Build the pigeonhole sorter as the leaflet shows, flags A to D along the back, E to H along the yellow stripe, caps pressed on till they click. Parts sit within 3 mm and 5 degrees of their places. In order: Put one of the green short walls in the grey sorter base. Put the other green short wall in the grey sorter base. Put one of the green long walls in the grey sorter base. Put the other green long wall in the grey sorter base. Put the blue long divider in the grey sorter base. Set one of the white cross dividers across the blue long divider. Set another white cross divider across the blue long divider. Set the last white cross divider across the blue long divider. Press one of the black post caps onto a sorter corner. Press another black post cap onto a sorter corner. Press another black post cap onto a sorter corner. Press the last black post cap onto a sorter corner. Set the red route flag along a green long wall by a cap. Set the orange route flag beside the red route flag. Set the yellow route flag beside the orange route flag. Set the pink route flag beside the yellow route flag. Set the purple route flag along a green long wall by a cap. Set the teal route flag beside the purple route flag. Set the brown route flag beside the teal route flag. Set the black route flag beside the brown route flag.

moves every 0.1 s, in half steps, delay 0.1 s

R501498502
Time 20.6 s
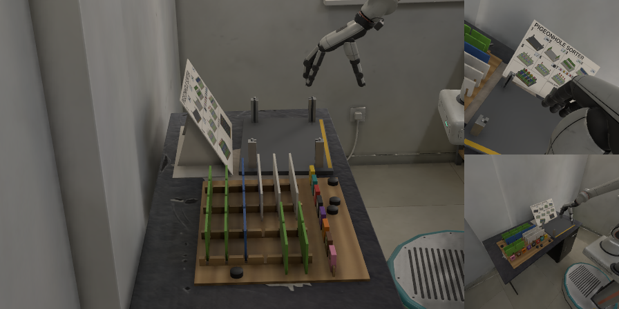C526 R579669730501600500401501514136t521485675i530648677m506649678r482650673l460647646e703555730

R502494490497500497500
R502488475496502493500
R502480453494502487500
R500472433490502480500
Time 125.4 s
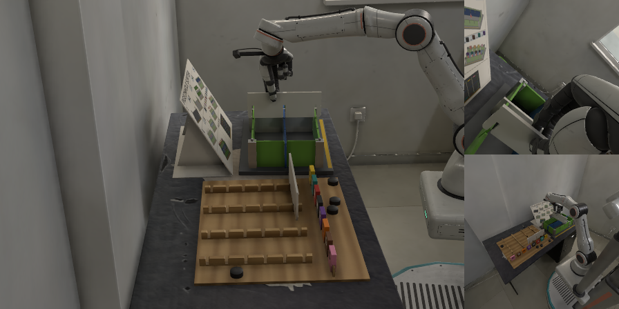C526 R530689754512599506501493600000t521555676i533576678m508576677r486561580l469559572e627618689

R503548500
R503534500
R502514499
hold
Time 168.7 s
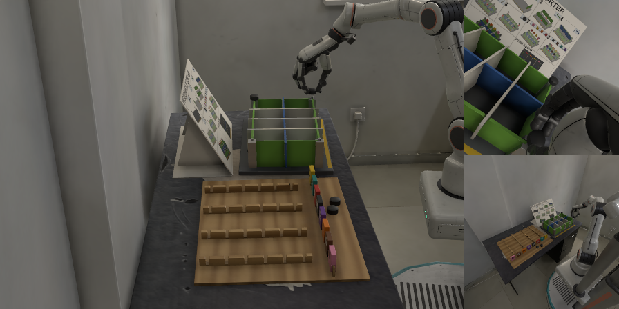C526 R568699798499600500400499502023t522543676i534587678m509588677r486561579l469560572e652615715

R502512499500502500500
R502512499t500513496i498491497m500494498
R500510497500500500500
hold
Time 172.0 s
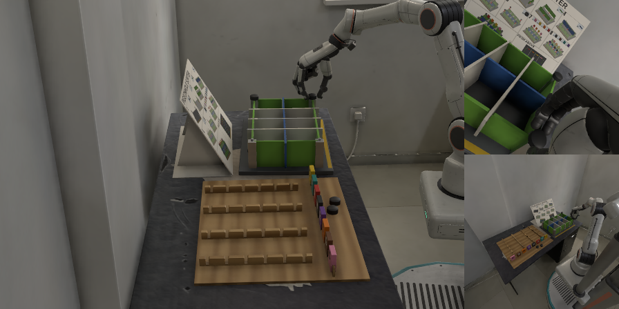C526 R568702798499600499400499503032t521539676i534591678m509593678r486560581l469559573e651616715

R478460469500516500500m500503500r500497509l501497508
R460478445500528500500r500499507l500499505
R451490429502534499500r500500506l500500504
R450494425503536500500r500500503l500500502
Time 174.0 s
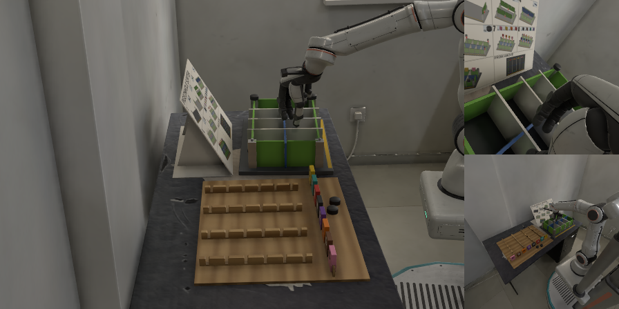C526 R546698723498600502469498595038t521537676i534596678m509596678r486557594l469556584e660604678

R530504413497536497500
R530504413496536495500
R530504413496538495500
R531504411496538495500
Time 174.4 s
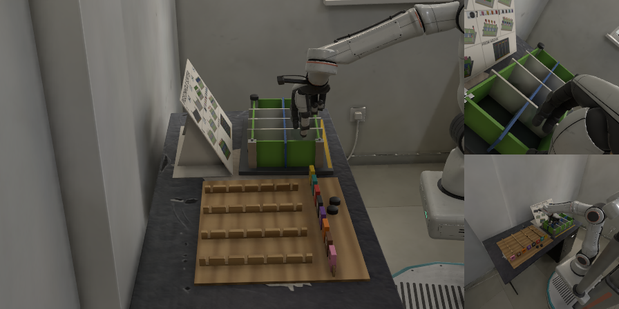C526 R552698706498600502493498600038t521537676i534596678m509596678r486557594l469556584e659604676

R531504411496536495500
R531504411495536497500
R530506413495538497500
R530504413496538495500
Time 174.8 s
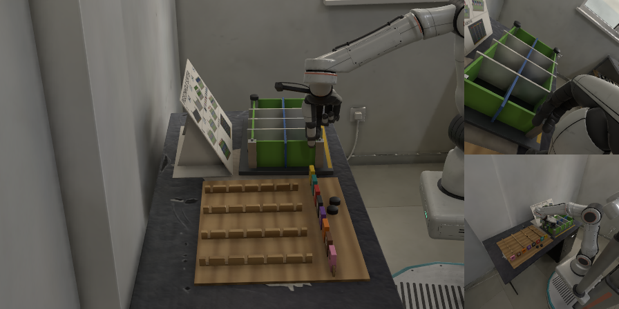C526 R559699685498600503525498597038t521537676i534596678m509596678r486557594l469556584e653606671

R530504413496536495500
R531504411495536497500
R531504411495538497500
R531512411495538497500
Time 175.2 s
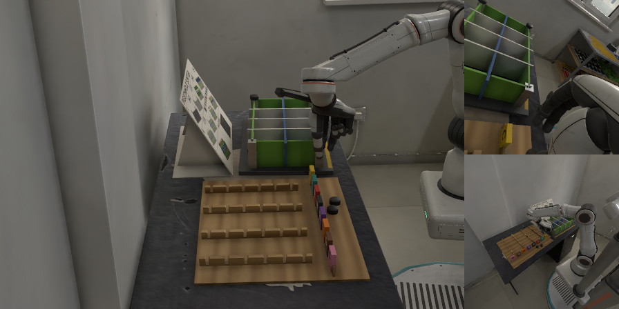C526 R564699668499600503547498588038t521537676i534596678m509596678r486557594l469556584e649607668

R529522415495536497500
R524540431495530497500
R520554450495522497500
R513552472495512497500
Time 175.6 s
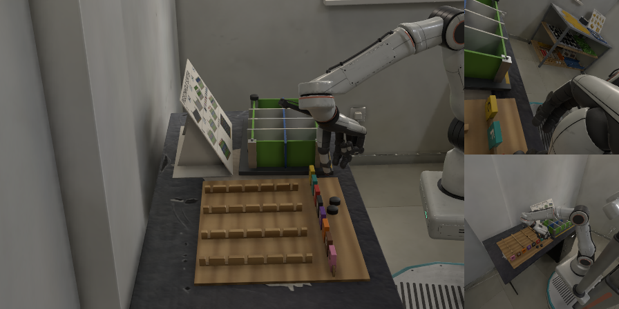C526 R570707651500600503568498573038t521537676i534596678m509596678r486557594l469556584e641611662

R506538489496506498500
R503520497
R503506500
hold
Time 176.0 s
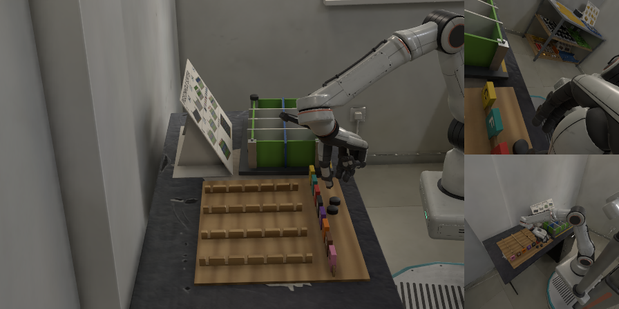C526 R571713650501600502570498572038t521537676i534596678m509596678r486557594l469556584e638612661

hold
hold
hold
R504500505
hold
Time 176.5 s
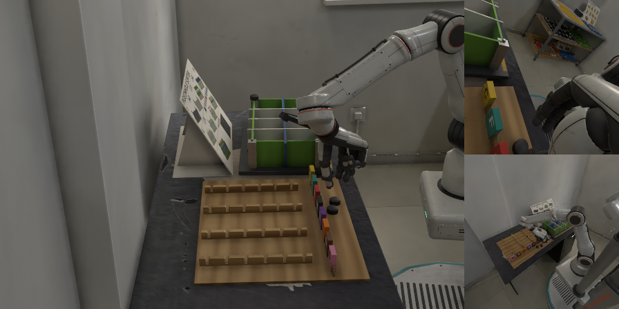C526 R571713650501600501570499572038t521537676i534596678m509596678r486557594l469556584e639612661

R503498503
hold
hold
R500512500
R498528501
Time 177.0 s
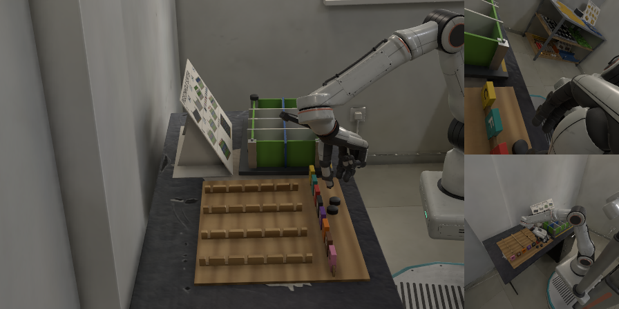C526 R571713650501600501570499572038t521537676i534596678m509596678r486557594l469556584e639612661

R498540501
R498544501
R498542501
R501538502498498501500t500502500i500497500m500497500
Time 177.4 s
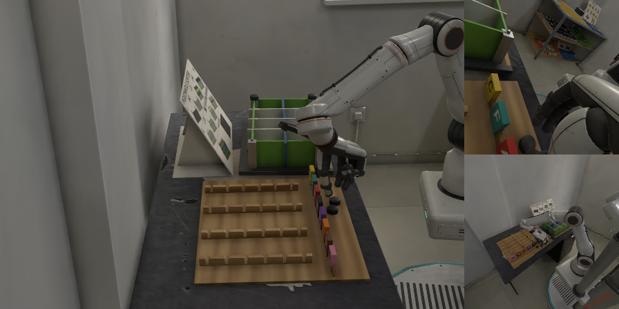C526 R570722650501600501570498572038t521537676i534596678m509596678r486557594l469556584e634614659

R503528503t500504500i500494500m500495500
R501518502t500504500m500495500
R501510502t500504500i500494500m500495500
Rt500503500i500494500m500495500
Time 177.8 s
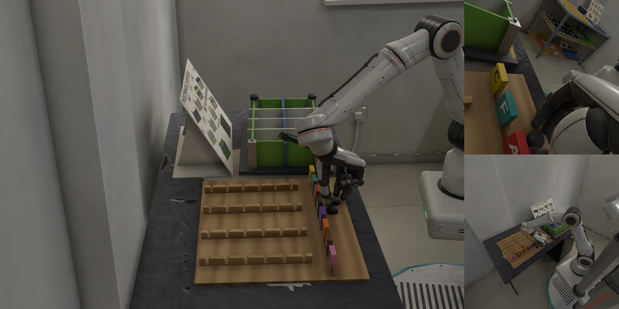C526 R570728650501600501569499572030t521540676i534591678m509592678r486557594l469556584e633615659

Rt500503500i499494500m500495500
Rt500502499i499498499m500499499l501500500
Rt501508498i499497498m500498498r500500497l501500498
Rt501514497i499494498m500496498r500500496l501501496
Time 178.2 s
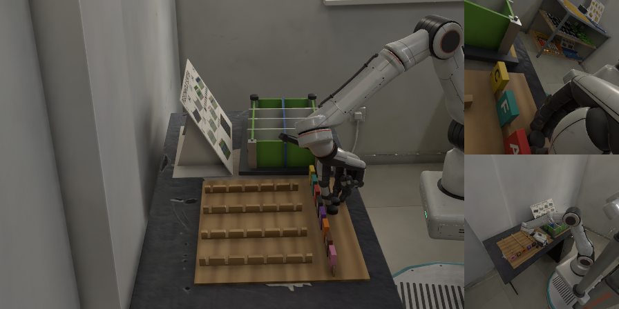C526 R570728650501600501569499572025t521541677i534587679m509588678r486557594l470556584e633615659

Rt501515496i499493498m500494498r500500496
R501496502i499492498r500500496l501501496
R501486502m500493498r500500496l501501497
R501472502i498491498r500501496l500501497
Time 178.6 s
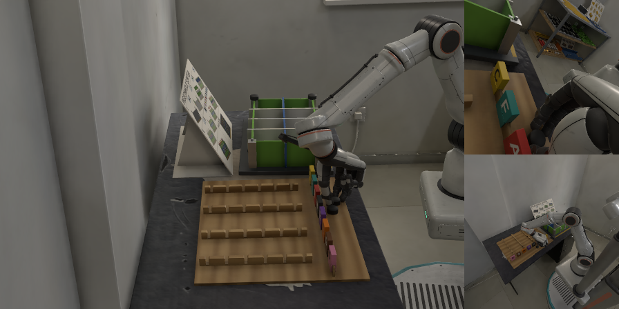C526 R570728650501600501569499572023t521543676i534587678m509588678r486557588l470557579e634614659

R501456502r500501496l500501497
R501448502
R501454502r499501496l500501497
R501468502
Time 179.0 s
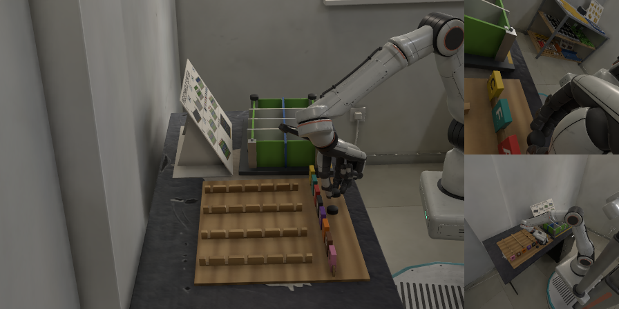C526 R570720650501600500569499572023t521543676i534586679m509588678r486558584l470558576e636613660

R501484502i499492497r500501497l500501497
hold
Rr500502498
R501498502
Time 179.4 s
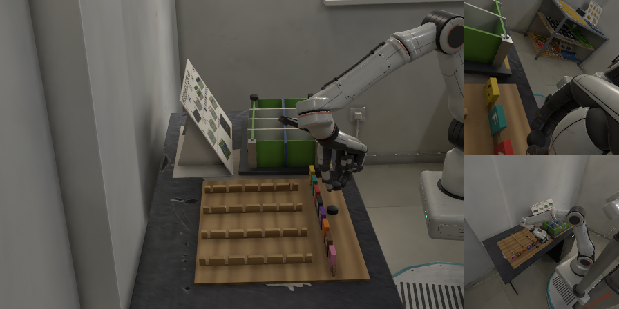C526 R570716650501600500569499572023t521543676i534586678m509588678r486559580l469559572e638612660

R500494503
R495482510500498500500
R485468519500494500500
R465462539500486500500
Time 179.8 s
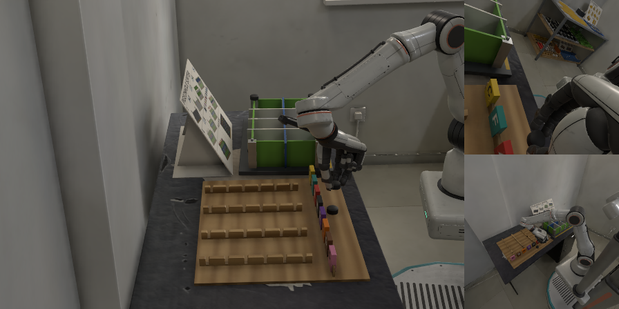C526 R569713651501600501568499573023t521543676i534586678m509588678r486560579l469559572e638612661

R445464559500480500500
R432468571500476500500
R429474576501474502500
R427478578501472502500
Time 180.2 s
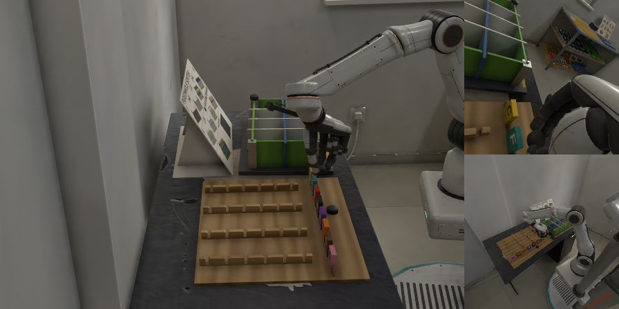C526 R557706663501600500556499583023t521543676i534586678m509588678r486560579l469559572e635613664

R427478578501472502500
R426478579503472503500
R424478580503472503500
R424478577503472503500
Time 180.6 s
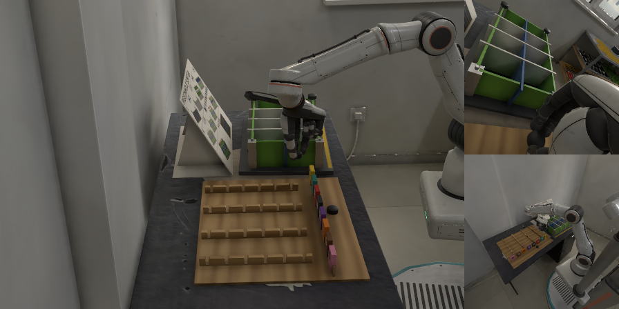C526 R542702678502600500540499592023t521543676i534586678m509588678r486560579l469559572e631615667

R424476577503472503500
R426478579501472504500
R427480578501472504500
R432486571501474504500
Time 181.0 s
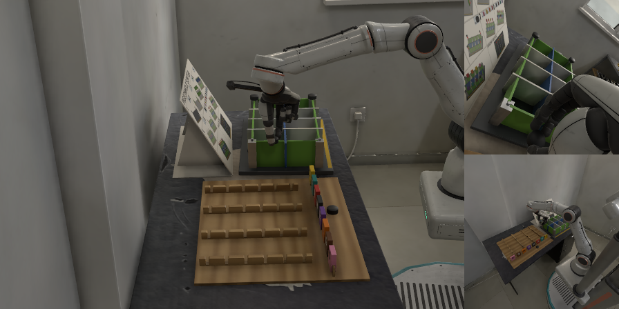C526 R524697696502600500518499598023t521543676i534586678m509588678r486560579l469559572e622619672

R442496559501480504500
R462508542501486504500
R480516523501492504500
R492512509501496504500
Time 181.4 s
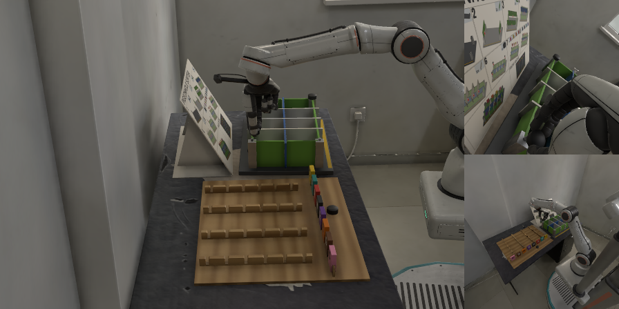C526 R513697707502600500505500600023t521543676i534586678m509588678r486560579l469559572e618622675

hold
R502498499501500502500
hold
hold
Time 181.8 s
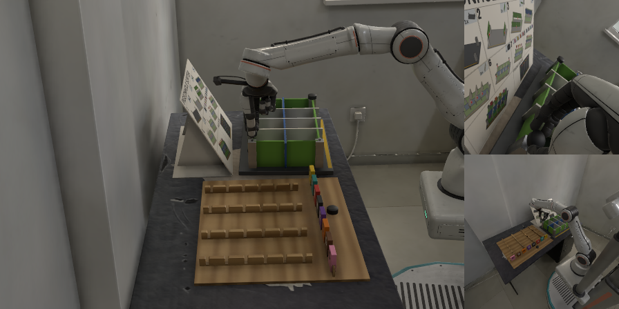C526 R512698708501600501504499600023t521543676i534586678m509588678r486560579l469559572e618622676

R500506500
R499512498
R500514497
R502512499
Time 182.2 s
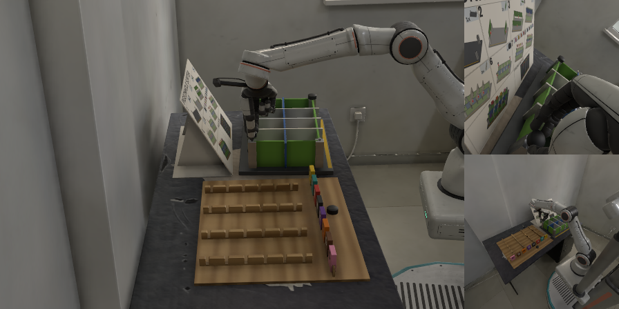C526 R511701708501600501504499600023t521543676i534586678m509588678r486560579l469559572e617623675

R503510500
R501510502t502514497m499493497r499501500
hold
hold
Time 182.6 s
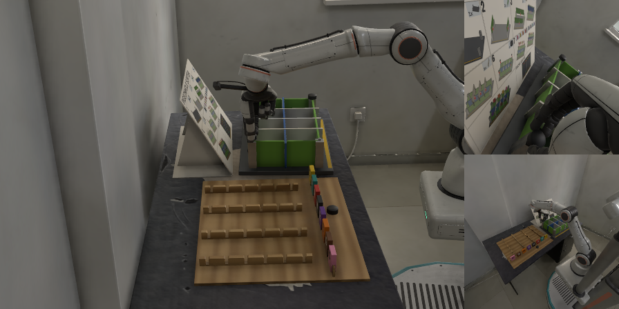C526 R511702707500600501504499600023t521542676i534586678m509587677r486560579l469559572e617623675

R504508502
hold
Ri499494498m500495499
R504502502
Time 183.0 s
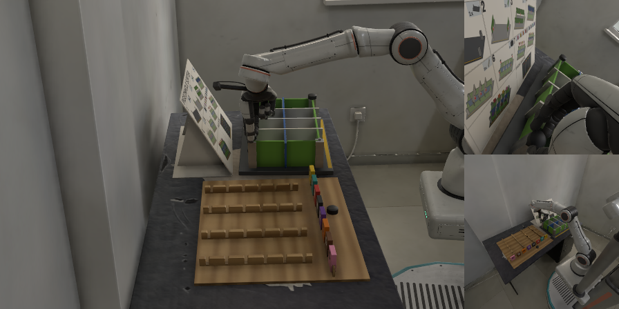C526 R511702707500600501503499600023t522542676i534585678m508586677r485561580l469559572e617623675

R504496502
R504496502
R504496505
R504500505
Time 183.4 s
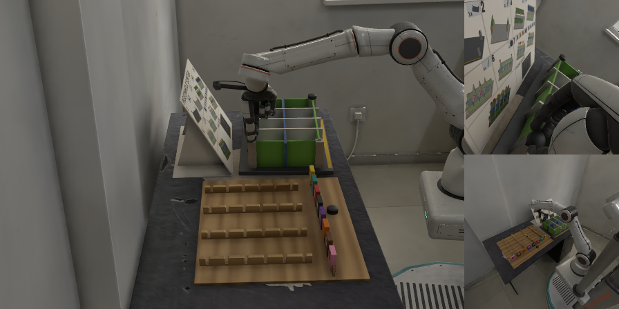C526 R512702707501600501504499600023t522542676i534586678m508587678r485561580l469559572e617623675

R504506502
R503510500
R503512500
R501506502
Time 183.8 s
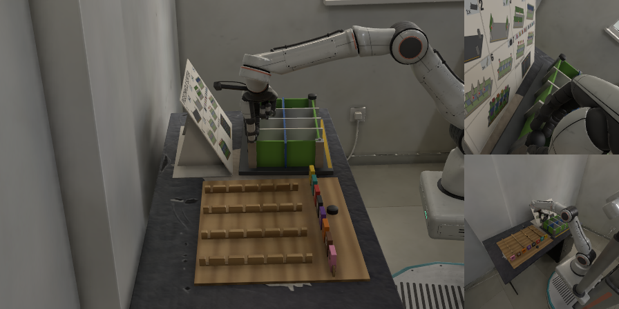C526 R512703708501600501504499600023t522542676i534586678m508587678r485561580l469559572e618623675

hold
hold
R503506500t501522493i498489497m500491496l500500501
R503512500t502526491i497487496m500489495
R501514502t502527491m500488495
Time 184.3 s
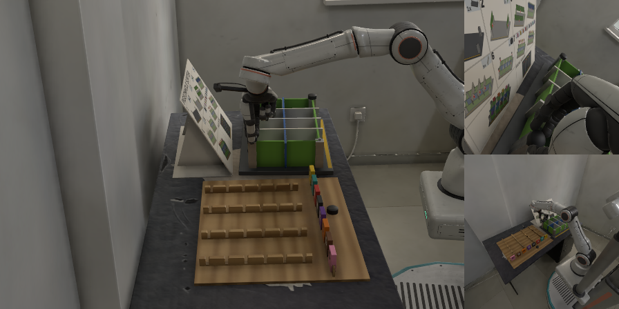C526 R512704708501600501504499600022t522543676i534586678m508587677r485561580l469559572e617623675

R501516502i497486496l501500500
hold
hold
R503516500
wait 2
R501508502
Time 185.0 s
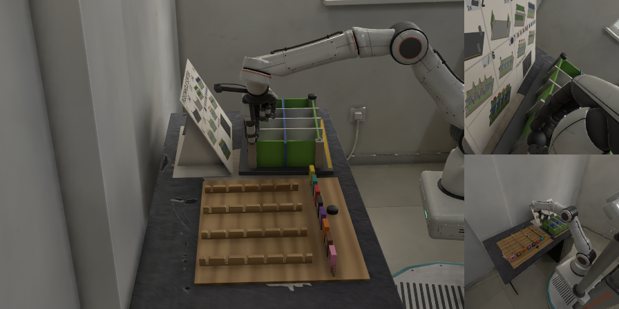C526 R512704708500600501504499600021t521543676i534585678m508587677r485561580l469560573e617623675

R503502503
R503498503
R503496500
hold
R501496502
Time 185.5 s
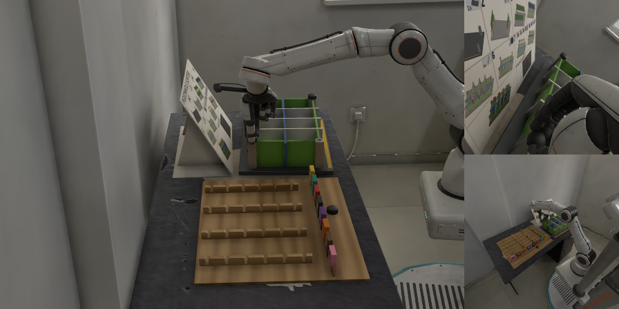C526 R512704708501600501504499600022t521543676i534586678m509587677r485561580l469560573e617623675

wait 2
R503498503t501514497i499493498m500494498
R503502503t500501500i500500501m500499500
Rt500499500i500501500m500501500
R503502500t500499500i500502500m500502500
Rt500499499i500502499m500503499
R503498500t500498500i500503500m500503500
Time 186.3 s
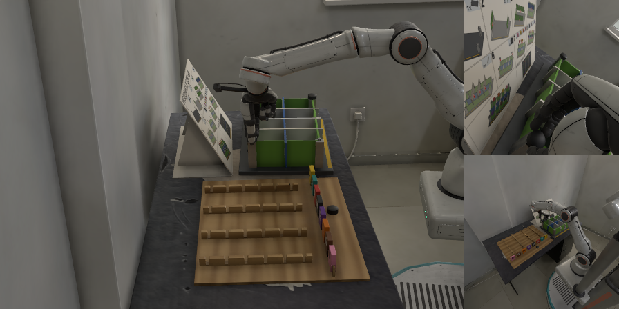C526 R512704708501600501504499600026t521540677i534587679m509588678r485561580l469560573e617623675

R503478500t500494499i499510499m500507500r500499502l501497503
R506456495t500495501i499508500r500497509l500498504
R523452472t500498500r500499507l501498508
R543466446t500502500r500499503l501500505
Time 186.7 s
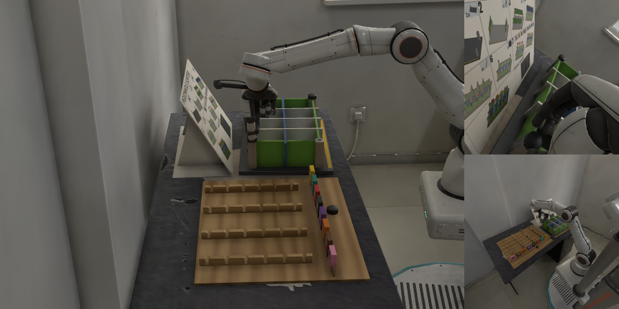C526 R513698707500600501504499600040t521535676i534596678m509596677r485558586l469557576e620621675

R558480427500498500500t500502500i500499500r500500503l501500502
R563492420l500500502
R566498418r500500503
R568500416499498498500r500500503l500500502
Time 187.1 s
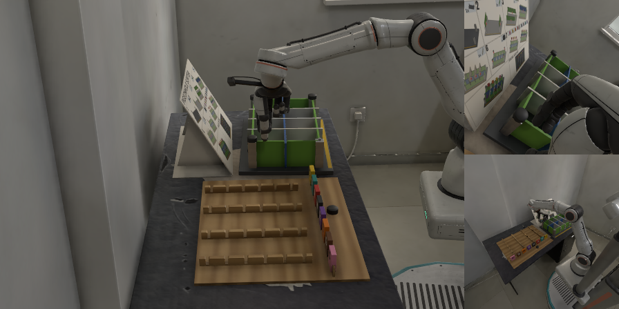C526 R523695693500600501503499600038t521537676i534596678m509596677r486558589l469557580e629615671

R568500419r500500503l501500502
R568500419r500499502
R566500418497498497500r500499502l501499501
R566500418l501499501
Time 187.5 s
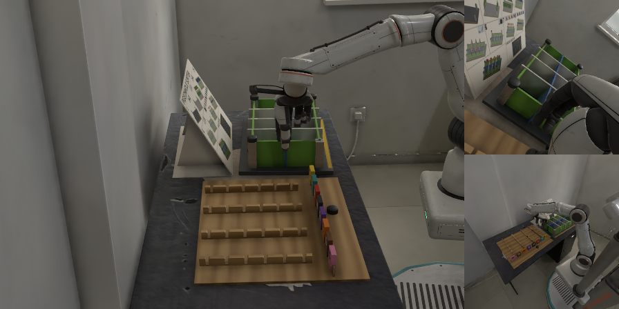C526 R538695675499600502502498600038t521537677i534596678m509596677r486558593l469557583e640610667

R568500416
R568500416499498498500
R568502416
R568508419
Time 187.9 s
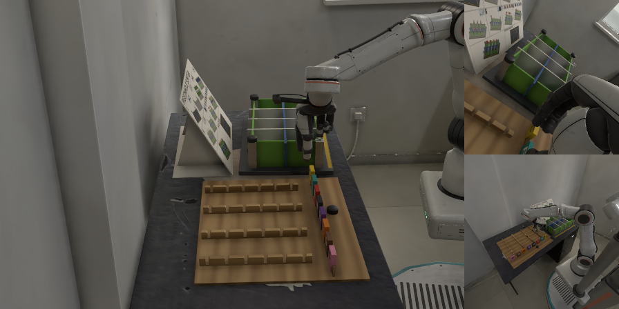C526 R553695655499600502500498600038t521537677i534596678m509596677r486557594l470556584e651607665

R558524427497498497500
R549544438
R537560457
R523566475
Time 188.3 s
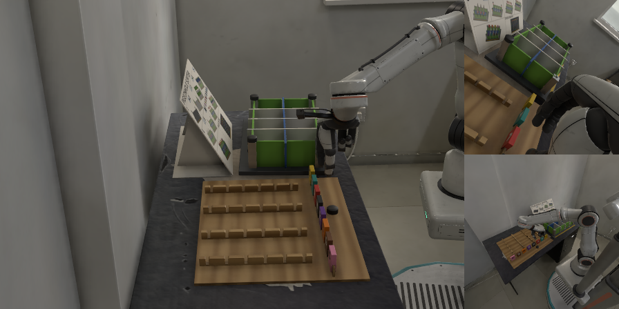C526 R564700642499600502499498600038t521537677i534596678m509596677r486557594l470556584e653607662

R511554491
R506538498
R503518500
hold
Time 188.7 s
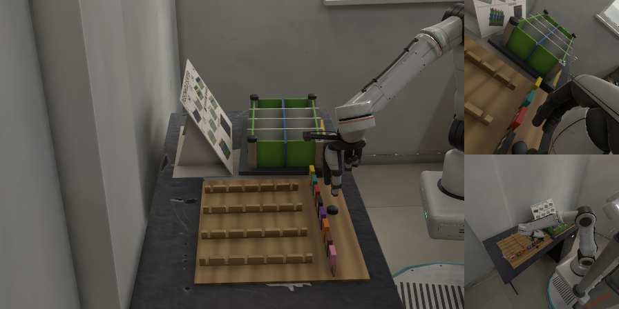C526 R567712638500600501499499600038t521537677i534596678m509596677r486557594l470556584e650608660

hold
hold
hold
R498514501
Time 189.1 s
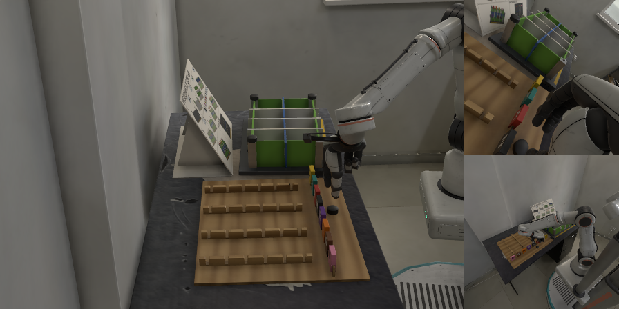C526 R568713638500600501499499600038t521537676i534596678m509596677r486557594l470556584e650608660

R498528501
R501542502
R501544502500498500500
R501542502
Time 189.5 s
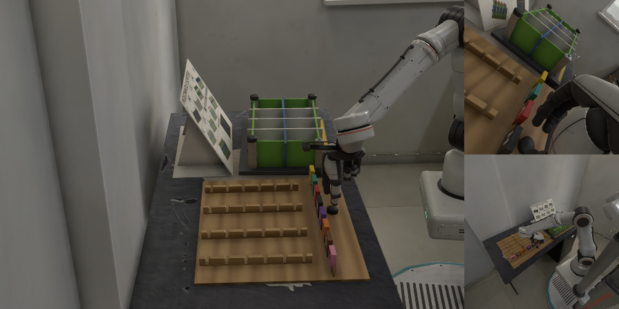C526 R567720638500600501499499600038t521537676i534596678m509596677r486557594l470556584e648609658

R501536502t500502500i500497500m500498500
R501528502t500505500i500494500m500496500
R500520500
R501510502t500504500i500494500m500496500
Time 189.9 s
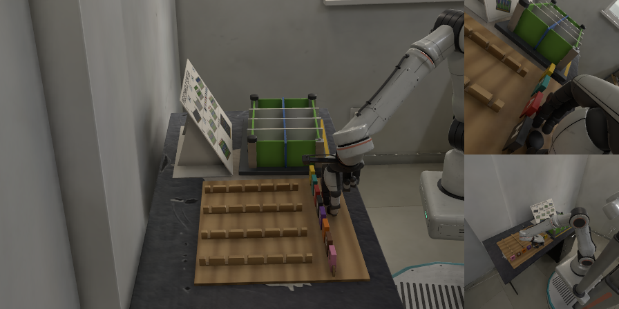C526 R567727638500600501498499600031t521540677i534591678m509593678r486557594l470556584e645610656

Rt500504500i500494500m500496500
Ri500497500m500496500
Rt500499500i500500499m500496500
Rt500504499i499496499m500499500
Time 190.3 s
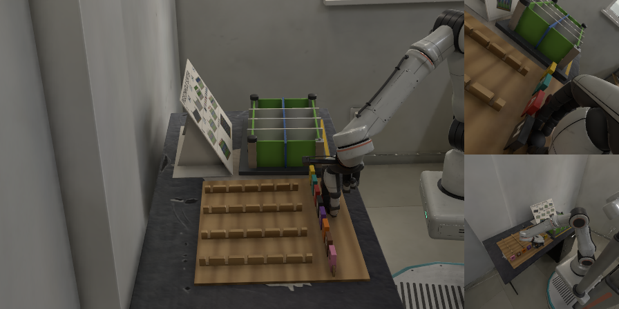C526 R567728638500600501498499600025t521542677i534588679m509589678r486557594l470556584e644611656

Rt501510497i499493498m500498498r500500497l500500498
Rt501516496i499491498m500495498r500500496l501500496
R501498502t501516496m500494498r500500496
R501486502r500500496l501501496
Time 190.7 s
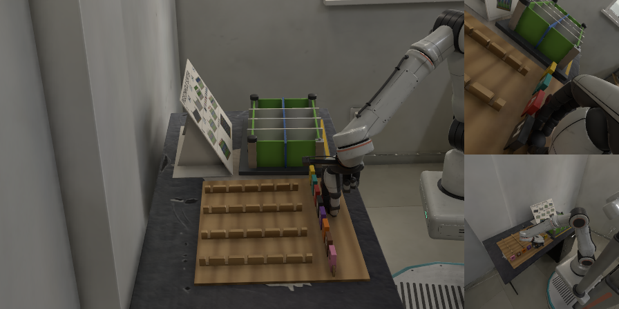C526 R567728638500600501498499600023t521543676i534586678m509589677r486557591l470556581e644611656

R501472502i498491497r500500496l501501496
R501456502t502514496r500501496
R501448502r500501496l500501497
R501454502
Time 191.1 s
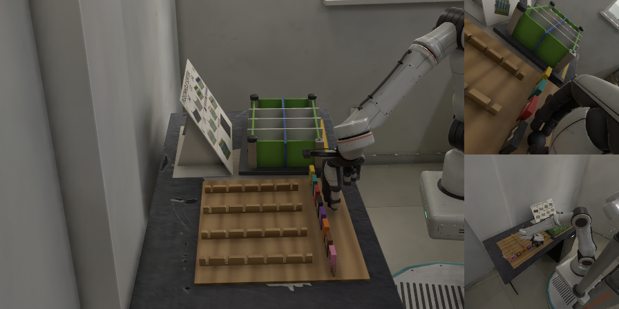C526 R567720638500600501498499600023t521543676i534586678m509589678r486557585l470557576e648609658

R501468502r500501496l500501497
R501484502
Rm500494497r500501497l500501498
hold
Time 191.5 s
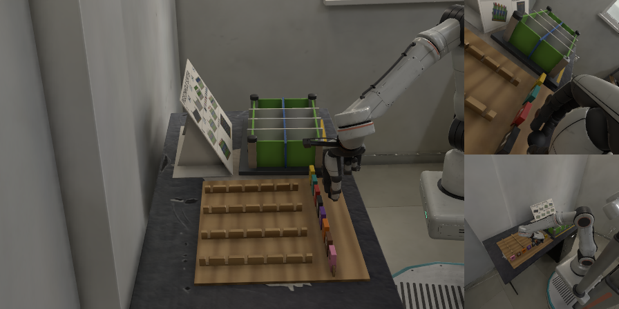C526 R567716638500600501498499600023t521543676i534586678m509589678r486558582l470558574e649608659

Ri499492498r499502498l500501499
hold
hold
R499494520
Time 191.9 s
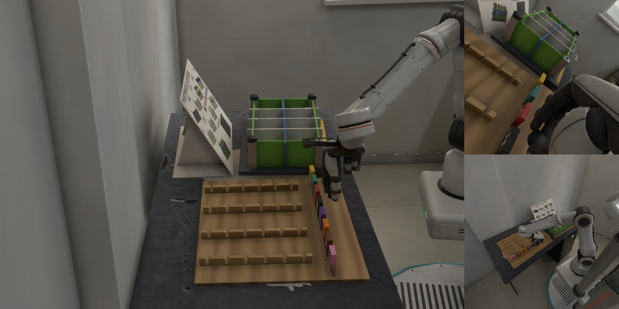C526 R567716638500600501498499600023t521543676i534586678m509589677r486560580l469559572e649608659

R499486541
R500478564500502500500
R499472581
R498468592500502500500
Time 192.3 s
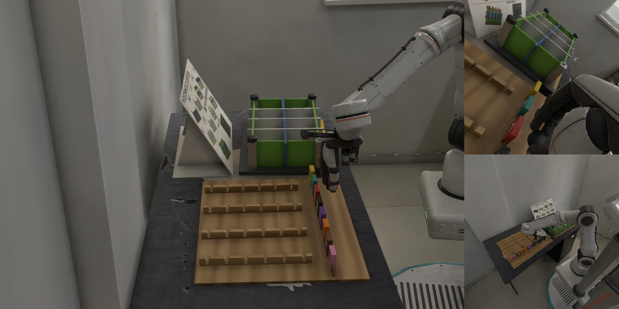C526 R567713648501600501499499600023t521543676i534586678m509589677r486560580l469559572e652607663

R498468598t503515496r500501499
R499466599503504500500
R499466602
R499466602503504500500
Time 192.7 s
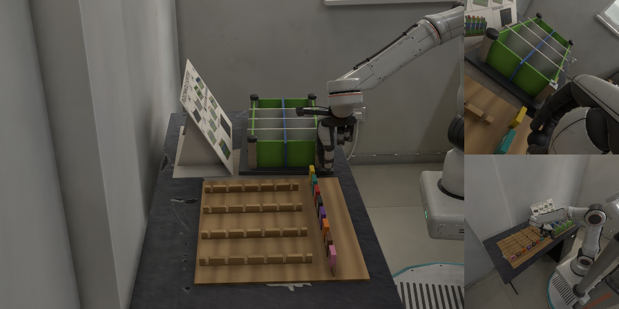C526 R566706669501600500500500600023t522543676i534586678m509589677r486561579l469559572e659605670

R498466603
R496466602503502500500
R498470598
R498478592503502500500
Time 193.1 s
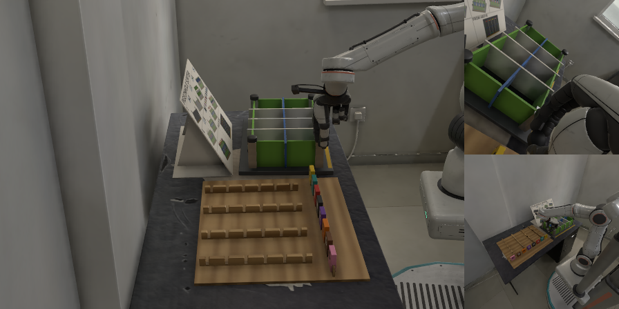C526 R565699691501600500502500600023t522543676i534586678m509589677r486561579l469559572e665604674

R499488578503504500500
R499502554
R500514530
R501512513
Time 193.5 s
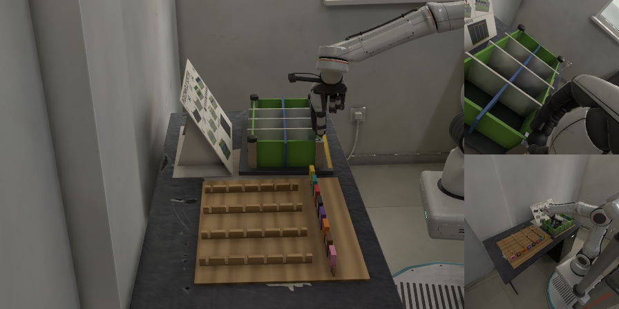C526 R565698705501600500503500600023t522543676i534586679m509589677r486561579l469559572e667604676

hold
hold
R500500500501500502500
hold
